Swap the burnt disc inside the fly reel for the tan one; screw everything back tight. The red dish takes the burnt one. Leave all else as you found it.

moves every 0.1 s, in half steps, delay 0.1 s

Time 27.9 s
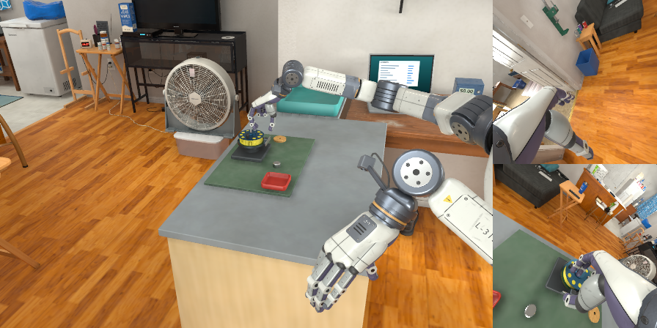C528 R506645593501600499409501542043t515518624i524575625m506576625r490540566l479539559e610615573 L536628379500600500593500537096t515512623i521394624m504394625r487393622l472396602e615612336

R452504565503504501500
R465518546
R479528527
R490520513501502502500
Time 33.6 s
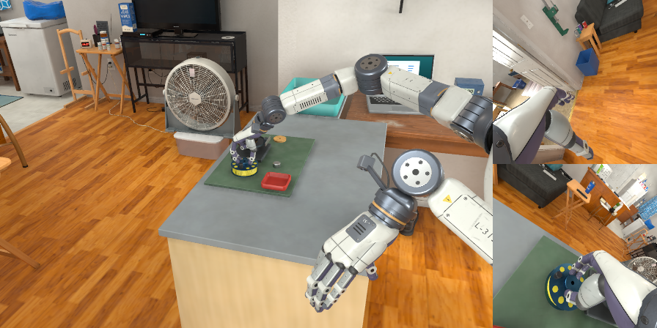C528 R491669572500600500409500542029t516525624i524568625m506568625r490542556l478542551e592594563 L536628379500600500593500537096t515512623i521394624m504394625r487393622l472396602e615612336

hold
Rt500510498i499496499m500495498
R500496500t499500500i500499500m500499500
R500492500t500498500i500502500m500502500
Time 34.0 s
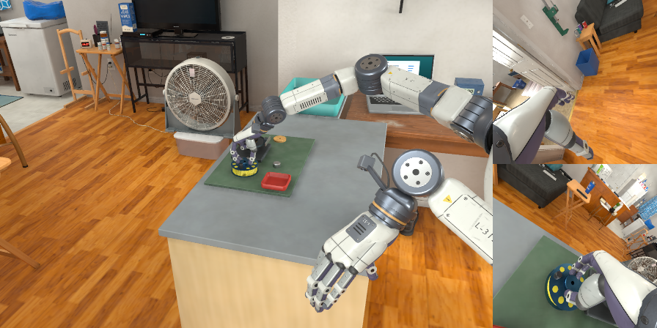C528 R491669572500600500409500542029t515524624i524568625m506569625r490542556l478542551e592594563 L536628379500600500593500537096t515512623i521394624m504394625r487393622l472396602e615612336

R500490500t500496500i500504500m500504500
Rt500495500i500507500m500507500r500499502l500499501
Ri500505500r500497503l500499504
Rm500503500r500499506l500499503
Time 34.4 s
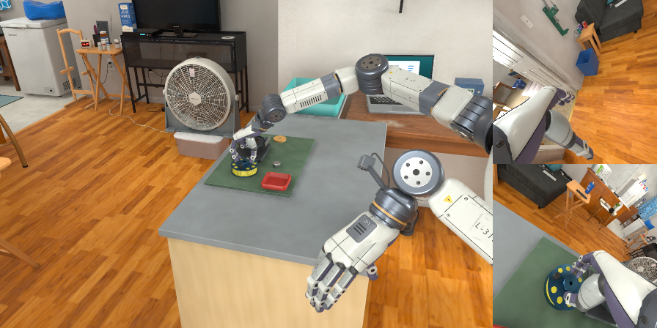C528 R491668572500600500409500542039t515520625i524574625m506574626r490542557l478541552e592594563 L536628379500600500593500537096t515512623i521394624m504394625r487393622l472396602e615612336

Rt500499500r500499504l501499506
R500498500r500500503l501499504
R500480500r500500502l501499504
R501460502500502500500t500495500i500506501m500505500r500500502
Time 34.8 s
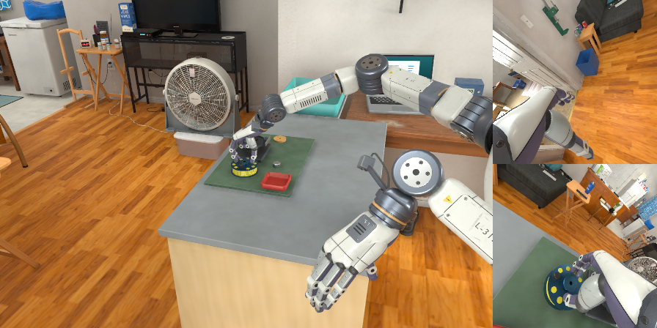C528 R491667572500600500409500542042t515518625i524575625m506576626r490540562l479540558e592594563 L536628379500600500593500537096t515512623i521394624m504394625r487393622l472396602e615612336

R502446510500510500500t500492500i500509501m500508500r500500502
R504438524500518500500i500508500r500500502l500500501
R508440549500526500500r500500502
R513450571500528500500
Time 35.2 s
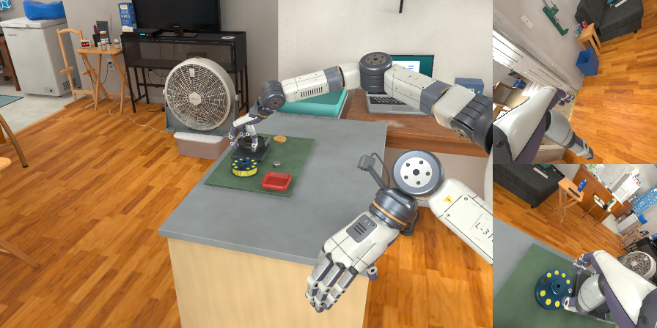C528 R491655576500600500413500550057t515511625i524583626m506583626r490540565l479539559e594592565 L536628379500600500593500537096t515512623i521394624m504394625r487393622l472396602e615612336

R516462587500530500500
R514472592500530500500
R514480588499528498500
R513486580502524499500
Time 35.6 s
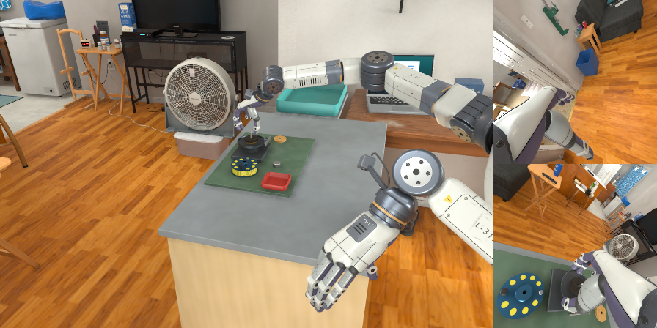C528 R495648594500600499427500568059t515510625i524584625m506583626r490540566l479539560e595591565 L536628379500600500593500537096t515512623i521394624m504394625r487393622l472396602e615612336

R508498560502520499500
R507508541502514499500
R502508519500508500500
R501504506
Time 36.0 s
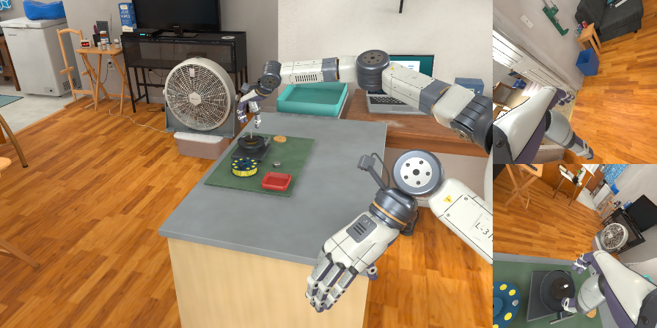C528 R497648606500600500436500577059t515510625i524584625m506583626r490540566l479539560e592590562 L536628379500600500593500537096t515512623i521394624m504394625r487393622l472396602e615612336

hold
hold
hold
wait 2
R502520499
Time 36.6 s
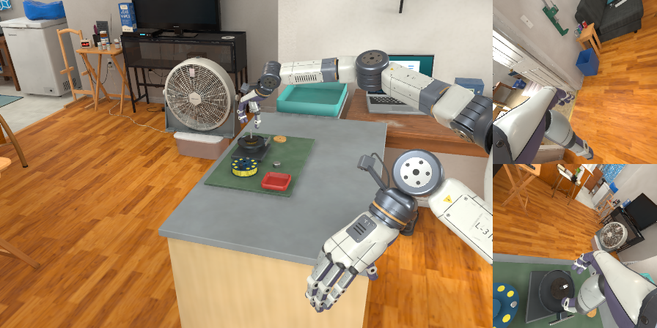C528 R496648606500600500437500577059t515510625i524584625m506583626r490540566l479539560e591590562 L536628379500600500593500537096t515512623i521394624m504394625r487393622l472396602e615612336

R503540501
R501554502
R500556500
R500546500
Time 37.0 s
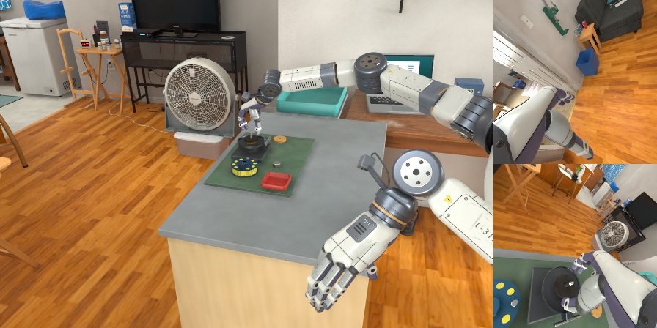C528 R497656606500600500437500577059t515510625i524584625m506583626r490540566l479539560e590592562 L536628379500600500593500537096t515512623i521394624m504394625r487393622l472396602e615612336

R500532500t500506500i500495500m500495500
R500518500
Ri500495500m500495500
Rt500504500i500495500m500494500
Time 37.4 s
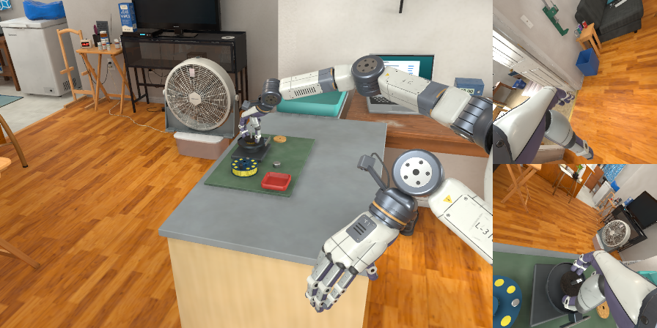C528 R497663606500600500437500577050t515515625i524580625m506579626r490540566l479539560e589594561 L536628379500600500593500537096t515512623i521394624m504394625r487393622l472396602e615612336

Rt500504500i500495500
Rt500503499i500499500m500499499
Rt501508499i499498500m500497499r500501498l500500498
R500498500t501512498i499497499m500496498r500500497
R500480500i499496500m500495499l501500497
